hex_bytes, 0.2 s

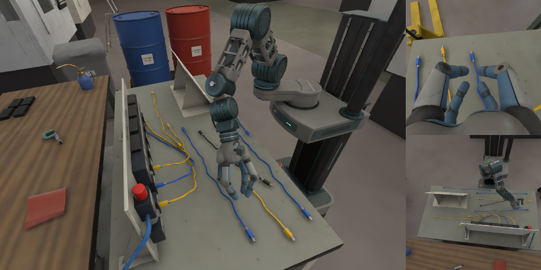R 82 542 357, 14 74 -65, -80 47 37, 34, tips 0 -26 157, 26 0 157, 0 27 157, -26 0 158. Base. Camera 632, -4 65 76, 100 6 0

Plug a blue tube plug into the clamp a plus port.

87677E93D85D75272DC97800800800800800800800800800800800800800800800
